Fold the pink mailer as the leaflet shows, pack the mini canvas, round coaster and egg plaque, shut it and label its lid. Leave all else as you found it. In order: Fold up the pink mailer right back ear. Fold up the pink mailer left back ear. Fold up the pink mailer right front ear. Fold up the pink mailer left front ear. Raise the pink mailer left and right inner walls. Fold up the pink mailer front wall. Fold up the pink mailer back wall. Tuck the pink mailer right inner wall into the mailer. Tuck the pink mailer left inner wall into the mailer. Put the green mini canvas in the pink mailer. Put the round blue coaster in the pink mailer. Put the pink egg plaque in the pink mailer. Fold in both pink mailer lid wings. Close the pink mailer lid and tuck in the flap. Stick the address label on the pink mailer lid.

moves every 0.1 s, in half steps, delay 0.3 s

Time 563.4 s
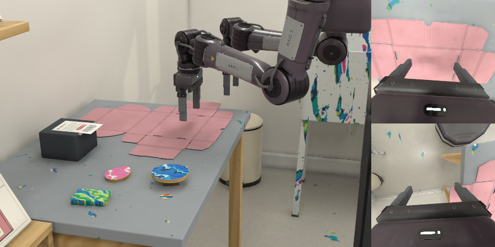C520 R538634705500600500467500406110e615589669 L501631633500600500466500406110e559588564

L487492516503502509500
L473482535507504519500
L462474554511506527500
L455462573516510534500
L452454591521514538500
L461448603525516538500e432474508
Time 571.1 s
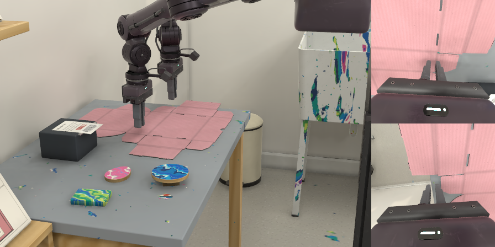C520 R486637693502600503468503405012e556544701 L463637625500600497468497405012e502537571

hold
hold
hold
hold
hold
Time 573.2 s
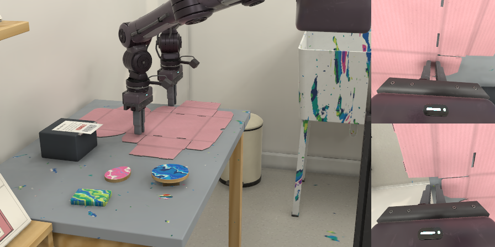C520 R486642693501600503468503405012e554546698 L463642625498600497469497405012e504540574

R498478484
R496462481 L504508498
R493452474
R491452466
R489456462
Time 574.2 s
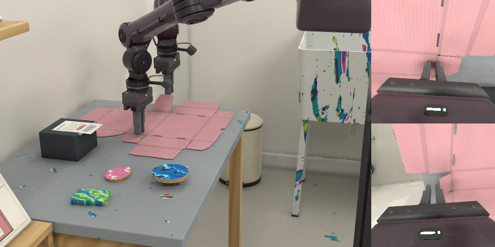C520 R484629686501600504468504405012e553542698 L463642625499600497469497405012e504540574

R504562505
R497542486
R494512477
R495480475
R495460475
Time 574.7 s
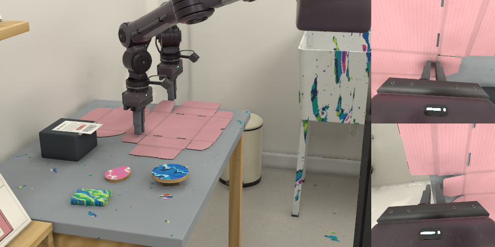C520 R486638693501600503468503405012e554544699 L463642625499600497469497405011e504540574

R493456467
R489458459
R485468450
R485480447
R483494446
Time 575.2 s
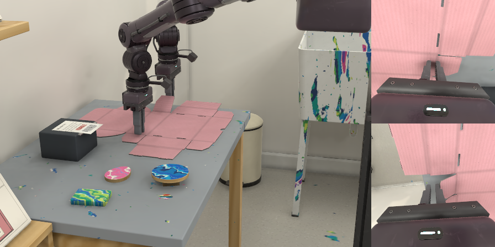C520 R485636688501600503468503405012e552543697 L463642625499600497468496405011e504540574

R483510449
R487526454
R490538460
R493538474
R498532484 L503506495
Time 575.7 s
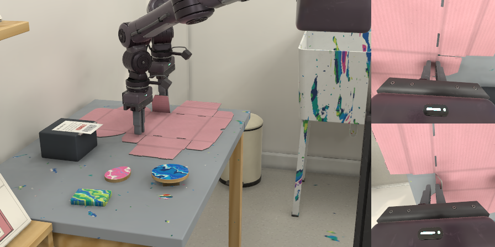C520 R480631675501600503468503405012e547542689 L463642625499600497468497405012e504540574

R500526493 L503494495
R502520497 L500480486
R503512499 L487476451
L473484413
L467496397
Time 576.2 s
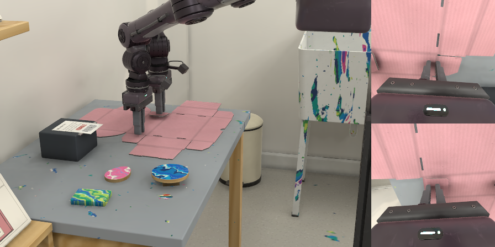C520 R477640666501600503469503405012e544545680 L463642625499600497468497405012e504539573

L469502405e488490437
L482504443
hold
L503500499
hold
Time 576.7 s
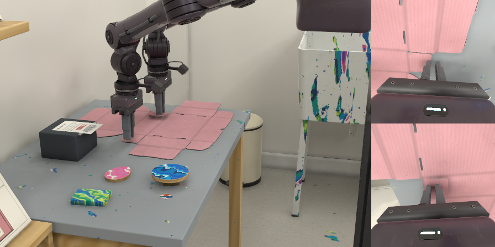C520 R477641666501600503469503405011e544545679 L457639604499600497469496405012e499536555

hold
L500508500
L499516502
L500516500
L501514503
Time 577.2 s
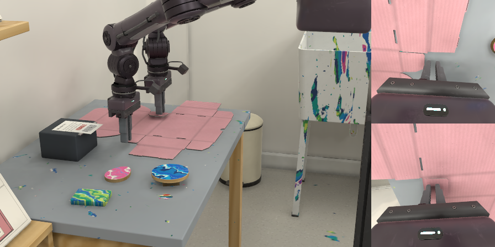C520 R477641666501600503469503405011e544545679 L456639602499600497468497405012e499536553

L504508512
L507500522
L508488520
L505476510
L507464514
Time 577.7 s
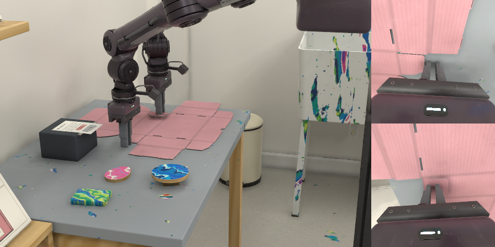C520 R477641666501600503469503405011e544545679 L456642602499600497469496405012e500538556

L508456520
L512454529
L514458530
L507468514
L498482492
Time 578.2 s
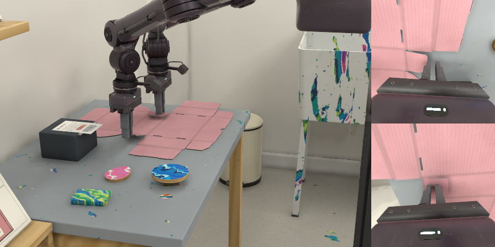C520 R477641666501600503469503405011e544545679 L457637605498600496469496405011e499535555

L490504467
L486530455
L491554470
L499564494e507528529
L506544513
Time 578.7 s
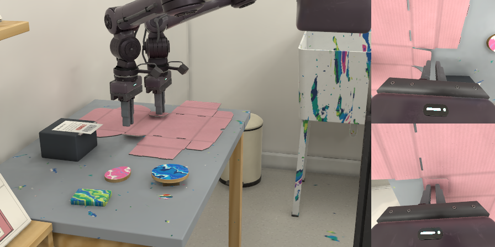C520 R477641666501600503469503405012e544545679 L457630606499600497468496405012e498532553

L507512522
L507480522
L508460520
L512454529
L514460538
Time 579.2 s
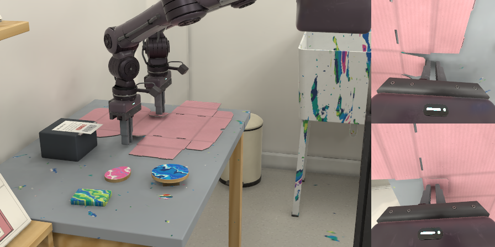C520 R477641666501600503469503405011e544545679 L457641604499600497468496405012e499537556

L516470549
L518482553
L520496554
L518510550
L515528546
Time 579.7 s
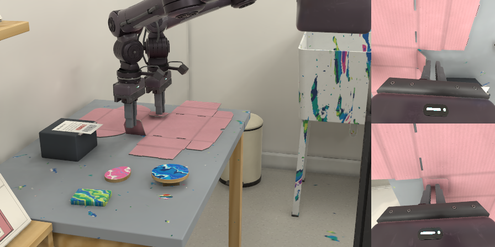C520 R477641666501600503469503405011e544545679 L460631613499600497469496405012e499533559

L515540539
L510538525
L506532513
L502526504
R504506501 L503520499
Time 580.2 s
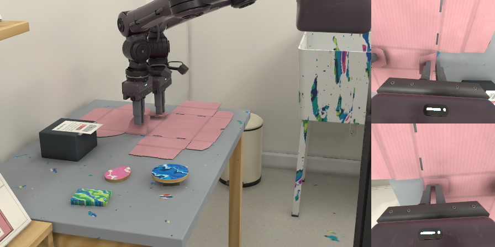C520 R477641666501600503469503405011e544545679 L464635626499600497468496405012e502537572

R506478509 L501512498
R508444520e504474538 L501504496
R510422535e510464554 L499476487
R524424544e516460563 L495444475
R558452536e536478576 L492426464
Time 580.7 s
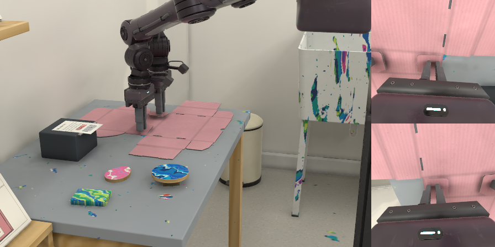C520 R478639667501600503469503405012e544545681 L465641628499600497468497405012e505540577

R589480520e554490581 L492426457e474458452
R609502512e560484580 L525448459
R616512509500500500500e558468572 L575478470
R620526507e556468561 L606502474
R619536501e558490547 L612514475
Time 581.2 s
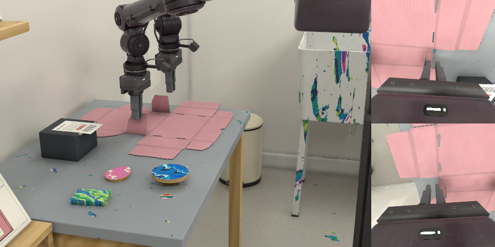C520 R489625676501600503468503405012e554538702 L462627622499600497469497405012e499532565

R617542500e563510539 L609526476e502508468
R615542499e565516533 L605536475e503508478
R585532498e546512521 L605542475e507524483
R537514498 L603542474e510534485
L575530480e508524491
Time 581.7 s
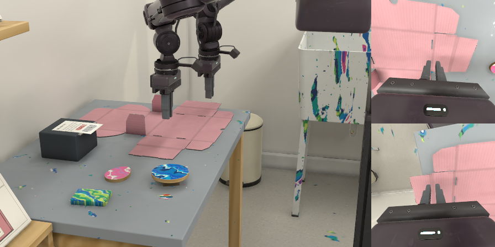C520 R521632678501600504468504405012e572533719 L488628614498600497469496405012e498533549

L534514489
hold
hold
hold
hold
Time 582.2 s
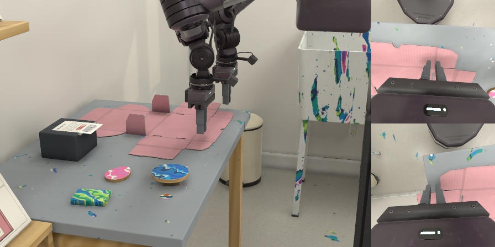C520 R532636678501600503468503405012e578534722 L509636609499600497469496405012e500538545

hold
L498500499
hold
L500500500
hold
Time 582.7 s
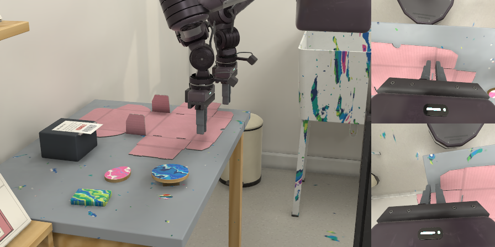C520 R532636678501600503468503405012e578535722 L509636609499600497469496405012e500538545

hold
R503516499 L503518499
R502532501 L502536501
R502530501 L502532501
R501518496 L502518501
R497508486 L501510498
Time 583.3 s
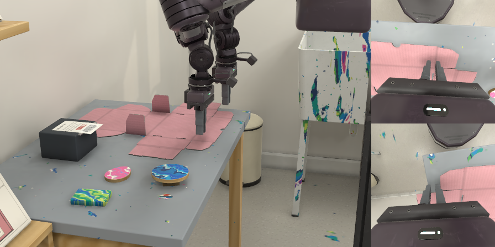C520 R532638678501600503468503405012e578535722 L509638610499600497469497405012e500539545

R493500478
R494490480
R495478485
R493462481
R492454476497500501500
